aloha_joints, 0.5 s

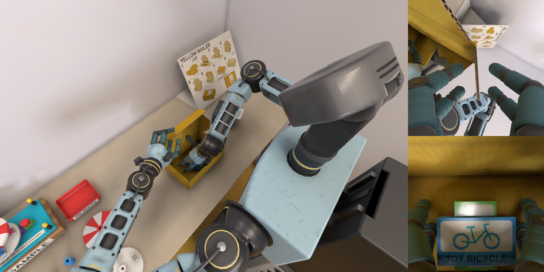R joints 88 18 -119 115 -132 72 21, 406 -25 803, 42 0 -91, 1 -100 0, 112, tips 18 -66 131, 19 66 131, -19 67 131, -19 -67 131. L joints 80 74 -99 133 -33 5 -46, 433 55 1023, 41 -88 -23, 50 1 87, 31, tips 18 24 131, 19 -23 130, -19 -24 131, -19 25 131. Torso joints 676. Base. Camera 80 299 1595, 38 -46 -80, -75 -67 3
[1.401, 1.295, -1.732, 2.315, -0.569, 0.083, -0.809, 0.28, 0.018, 0.024, 0.131, 0.019, -0.023, 0.130, -0.019, -0.024, 0.131, -0.019, 0.025, 0.131, 1.531, 0.317, -2.072, 2.013, -2.298, 1.249, 0.362, 1.00, 0.018, -0.066, 0.131, 0.019, 0.066, 0.131, -0.019, 0.067, 0.131, -0.019, -0.067, 0.131, 0.676, 0.000, 0.000, 0.000]

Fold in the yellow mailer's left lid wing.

[1.356, 1.433, -1.586, 2.187, -0.491, 0.500, -1.008, 0.30, 0.018, 0.024, 0.131, 0.019, -0.025, 0.131, -0.019, -0.024, 0.131, -0.019, 0.025, 0.131, 1.521, 0.315, -2.080, 2.003, -2.310, 1.241, 0.365, 1.00, 0.018, -0.066, 0.131, 0.019, 0.067, 0.131, -0.019, 0.055, 0.134, -0.019, -0.059, 0.134, 0.675, 0.000, 0.000, 0.000]
